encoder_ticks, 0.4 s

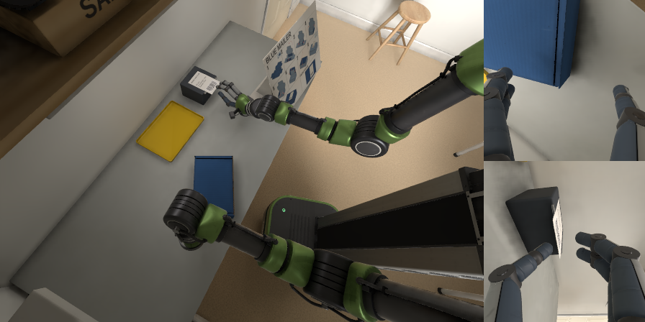R joints 18 -2 82 -13 -33 18, 616 -432 888, 89 -46 -3, 3 -2 100, 30, tips 0 -24 146, 12 23 147, -12 23 146. L joints -13 21 81 -19 -110 -70, 581 95 900, 7 -33 -94, -20 92 -34, 126, tips 0 75 145, 12 -74 147, -12 -74 147. Torso joints 696. Base. Camera 492 170 1617, -2 -39 -92, -98 -17 9
2251,2024,2986,1896,1670,2251,30,0,-24,146,12,23,147,-12,23,146,1899,2283,2974,1828,799,1250,126,0,75,145,12,-74,147,-12,-74,147,696,0,0,2048

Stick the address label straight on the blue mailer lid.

2263,2093,2884,1901,1701,2244,30,0,-24,146,12,23,147,-12,23,146,1899,2282,2975,1828,799,1250,126,0,75,145,12,-74,147,-12,-74,147,696,0,0,2048
